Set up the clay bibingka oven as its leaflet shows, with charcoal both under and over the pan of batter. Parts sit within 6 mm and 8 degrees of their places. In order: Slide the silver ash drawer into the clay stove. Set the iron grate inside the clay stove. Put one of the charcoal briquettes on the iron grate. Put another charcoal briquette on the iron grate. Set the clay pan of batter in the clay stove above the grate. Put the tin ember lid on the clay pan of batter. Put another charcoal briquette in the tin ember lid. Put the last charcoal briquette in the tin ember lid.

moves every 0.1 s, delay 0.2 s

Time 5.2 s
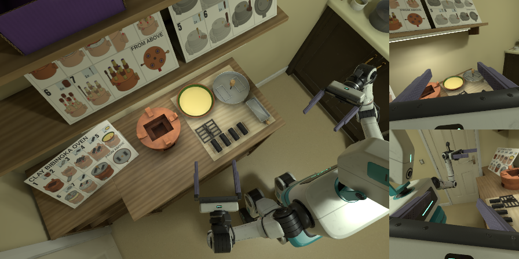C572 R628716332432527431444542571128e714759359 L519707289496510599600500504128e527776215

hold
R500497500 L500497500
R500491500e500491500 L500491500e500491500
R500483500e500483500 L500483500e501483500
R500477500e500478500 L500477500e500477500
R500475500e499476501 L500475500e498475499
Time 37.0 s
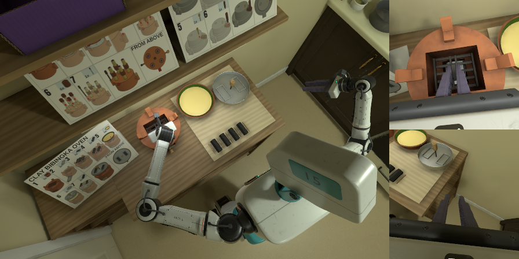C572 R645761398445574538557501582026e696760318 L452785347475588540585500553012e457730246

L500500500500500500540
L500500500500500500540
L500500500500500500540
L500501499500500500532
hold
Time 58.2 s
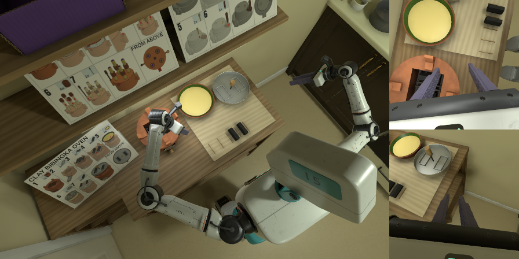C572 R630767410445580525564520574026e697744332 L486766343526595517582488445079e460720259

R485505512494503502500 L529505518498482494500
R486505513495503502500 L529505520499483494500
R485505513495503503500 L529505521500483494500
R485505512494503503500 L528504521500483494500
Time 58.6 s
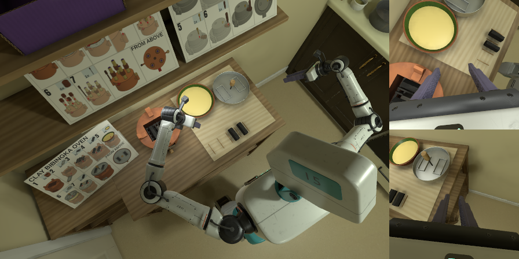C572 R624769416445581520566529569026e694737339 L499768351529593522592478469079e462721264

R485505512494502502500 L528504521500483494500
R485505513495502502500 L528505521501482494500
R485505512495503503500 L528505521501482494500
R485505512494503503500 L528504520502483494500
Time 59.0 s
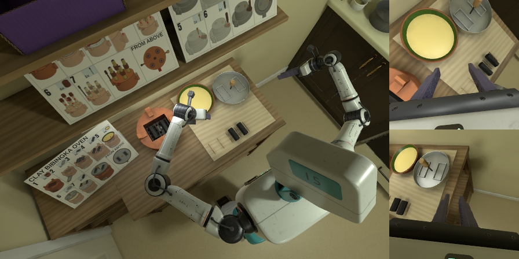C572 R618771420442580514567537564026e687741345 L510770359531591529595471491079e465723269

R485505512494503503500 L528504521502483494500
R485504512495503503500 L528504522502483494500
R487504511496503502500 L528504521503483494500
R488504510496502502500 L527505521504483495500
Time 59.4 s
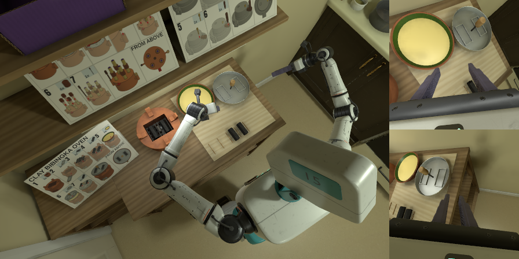C572 R610774426439579509568546557026e675744353 L524772370529587541590461519079e471726277

R488504509496502503500 L527505521504482495500
R489503509497502503500 L527504521504482495500
R491503508497502502500 L526504521504483496500
R492503507497502501500 L526503521504483496500
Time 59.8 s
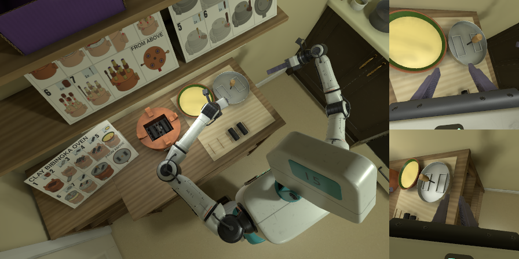C572 R605775430436577506568552552026e669745356 L535774379524583551580454537079e475727282

R493502506498502501500 L525504521504483496500
R494501505499501502500 L523504519505484497500
R495501504499501502500 L519503515505487497500
R496501503499501501500 L514502511503490498500
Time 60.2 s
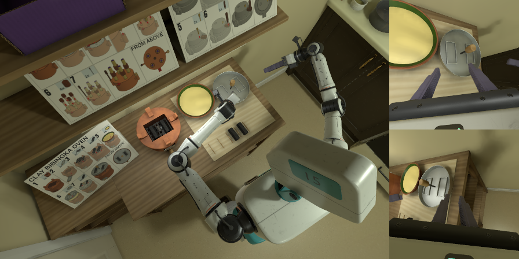C572 R601776433434575504568556548026e663744359 L548776389512577562564446555079e488730293

R497501503499501500500 L509501508502493499500
L506501504
L502501502501499500500
hold
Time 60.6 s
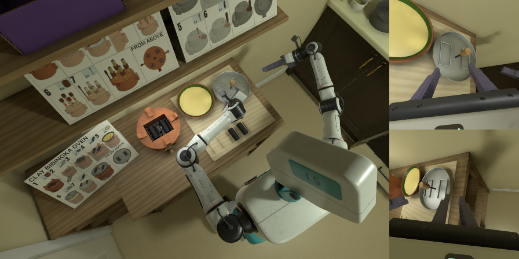C572 R600777434434575504568557546026e661743360 L552777393507575566557443559079e494732296

hold
B500500501
B500500509
B500500522
R498500500 L499500499 B500500538
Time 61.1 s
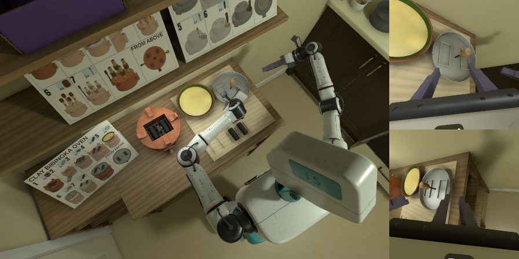C572 R600777434434575504568557546026e661744360 L552777393507575566556442559079e494732296

L498500499 B500500551
R498500500 B500500560
B500500566
R499500500 B500500567
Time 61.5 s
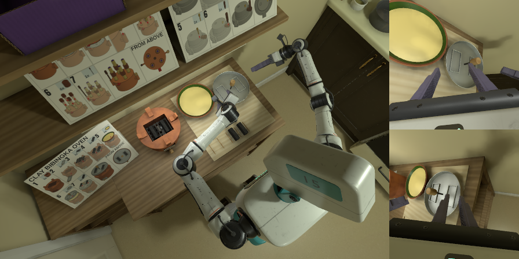C572 R580777434434575497562557553026e649744367 L537777388499575567550442565079e489732285

L500500500500499500500 B500500565
B500500559
B500500549
R501499500 B500500535
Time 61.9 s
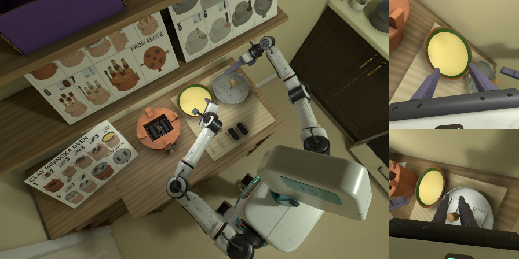C572 R537777427436575482548557566026e617743378 L506777372484575565533442575079e484732259

R502499501 B500500520
L501500501
R502500501 L502500501
L501500501500501500500
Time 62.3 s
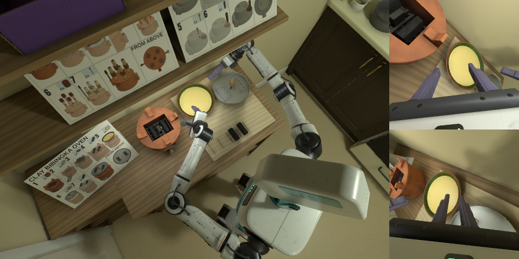C572 R521777421439575476542557571026e608743380 L495777364478575563526442577079e483732252

hold
hold
hold
hold
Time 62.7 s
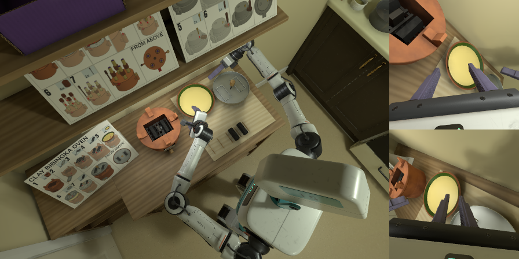C572 R522777421438575476542557570026e609743380 L496777364479575563527442577079e483732252

L500500500500500500460
L500500500500500500460
L500500500500500500460
hold
L500500500500500500460
L500500500500500500480
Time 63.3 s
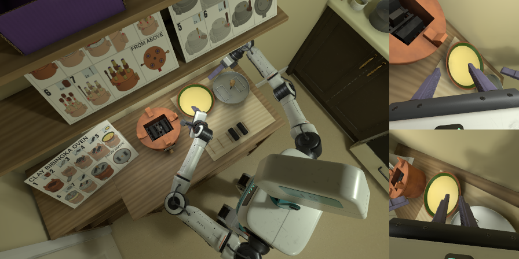C572 R522777421438575476542557570026e609743380 L496777364479575563527442577056e483732252

hold
hold
R500503500 L500503500
R499512499 L499512499
R496523498 L498523501
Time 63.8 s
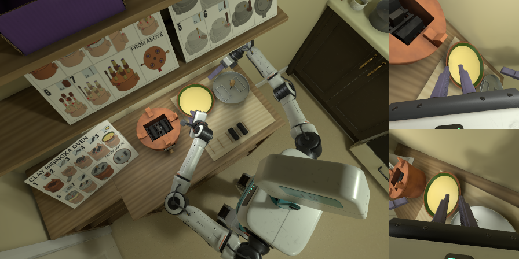C572 R522777421438575476542557570026e609744380 L496777364479575563527442577026e483732252

R492531497 L496531505500499500500
R488534496500499500500 L496533510
R485529495 L495528514
R485523494500500500500 L495521514
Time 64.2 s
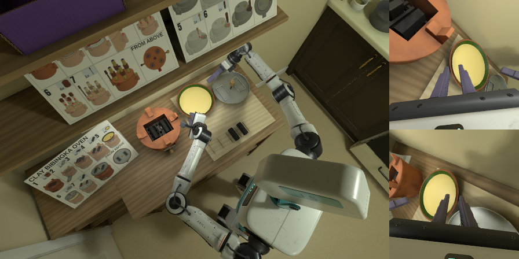C572 R520788420438575476542557570026e607748378 L495788366478575563526442578026e486739253

R489516496 L496515510
R494509498 L498509507
R497504499 L500504503
hold
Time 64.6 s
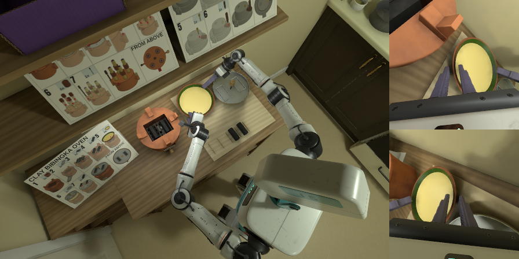C572 R514797418438575475541557571026e603750376 L493797371478575563526442578026e490742256

hold
hold
R500499500500500500474 L500500500500500500474
hold
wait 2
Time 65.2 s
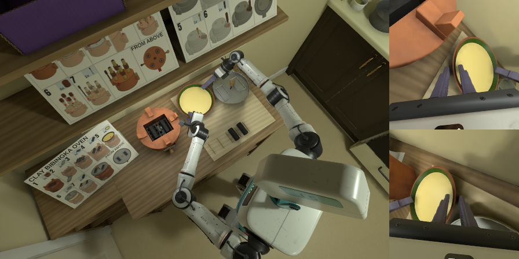C572 R514798418438575475542557571026e603750376 L493798372478575563526442577026e490742256

hold
R500500500
hold
hold
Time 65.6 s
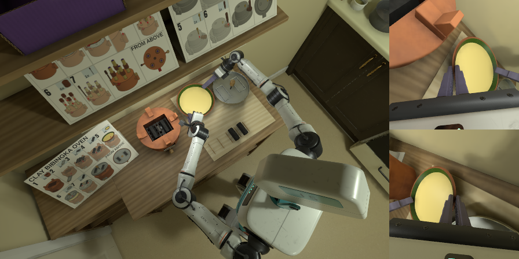C572 R514798418438575475541557571008e603750376 L493797372478575563526442577007e490742256

R500497500 L499498500
R500490500 L499491499
R499480498 L498480498
R496468497 L495467497
R494460495 L494459494e489479496
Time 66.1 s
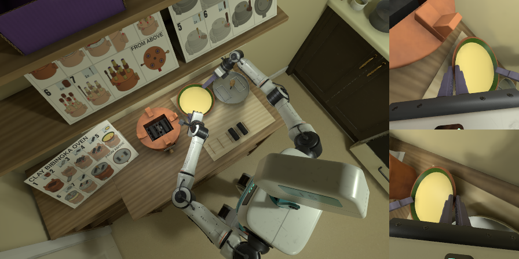C572 R513794417439575475542557571008e603749377 L492794371479576562526443578007e489740256

R493456493 L492456492e487476493
R492456491 L491457490
R490457490 L489457489
R488458489 L488458488
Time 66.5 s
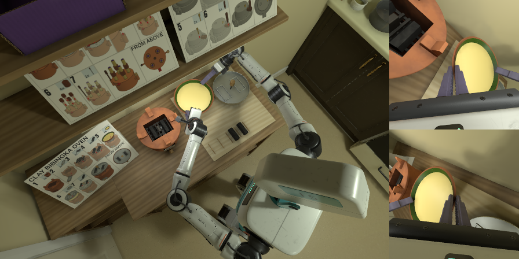C572 R510777414439575475542557571008e603744379 L489777368479576562526443578007e484730253

R486459487 L486460486
R483464483e486492500 L482465482
R477474477 L476474476
R472484473 L471484472
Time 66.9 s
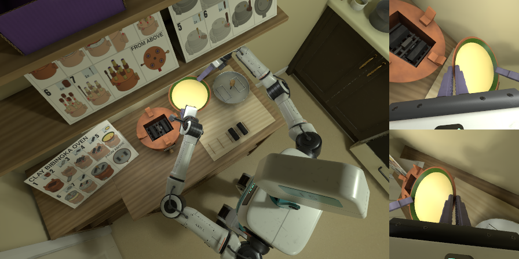C572 R504760408439576476542557571008e598739380 L483760362479575562526443578007e479723248

R470491471 L469491470
R470494470 L469495469
R469496470 L470497469
R469497470 L470498469
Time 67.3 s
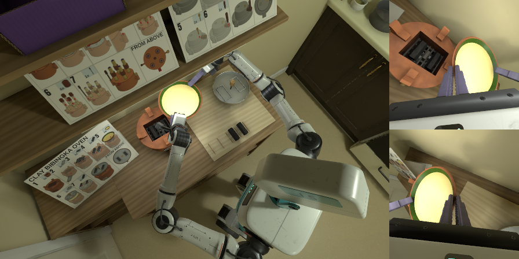C572 R493756396439575476542557571008e592739378 L472756350479575563527443578007e474722238

R470498470 L469498469
R470498470 L470498469e493500468
R470497471 L470498470e495500470
R472497473e478501488 L472498472e497500473
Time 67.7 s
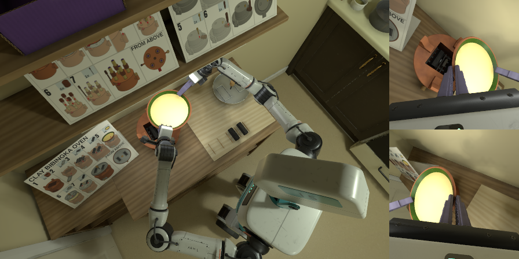C572 R478756381439575476542557571008e581740374 L456756335479575562526443578007e469724220

R476499476 L476499475
R482500482 L482500481
R489501489 L489501488
R494502494 L494502493
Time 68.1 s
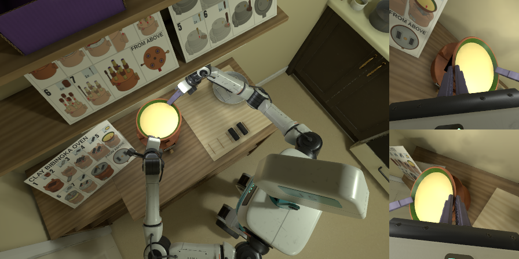C572 R467757370439575476542557571008e573740369 L446757324479575562526443578007e468724209

hold
hold
hold
R501503500 L500502499
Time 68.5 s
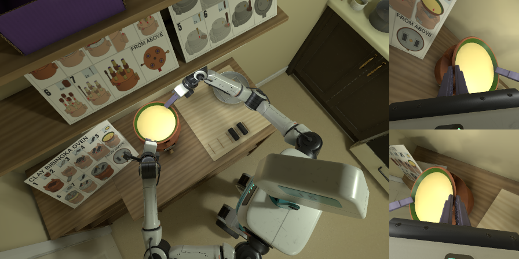C572 R465758369439575476542557571008e572740368 L444758322479575562526443578007e468725208

R500508500 L500508499
R500511501 L500511500
R501511501 L500510500
R501509500 L501509499
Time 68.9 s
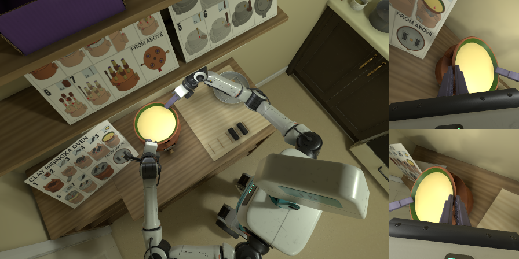C572 R465761369439575476542557571008e573742368 L444761323479575562526443578007e468727208

R501506500 L500506499
R501503500 L500502499
hold
L501498499
